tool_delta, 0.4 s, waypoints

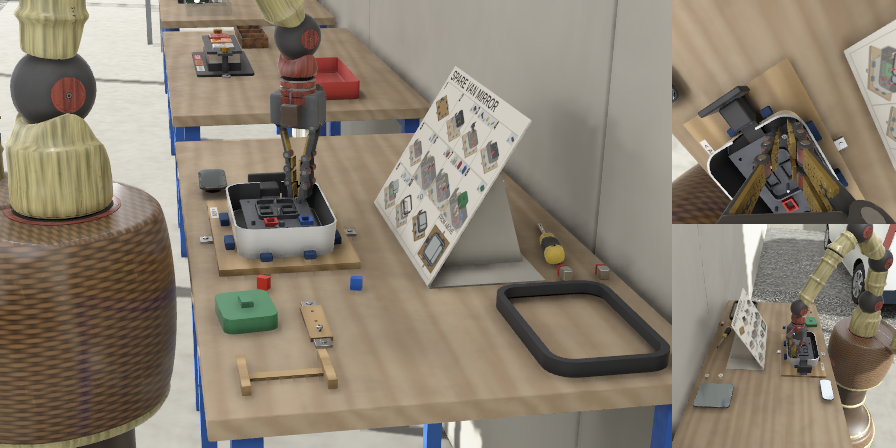R -65 598 1894, 0 100 0, 95 0 -32, 12. Base. Camera 658, 0 33 94, 100 -1 0

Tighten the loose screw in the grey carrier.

R499498500500500463501 B500500500
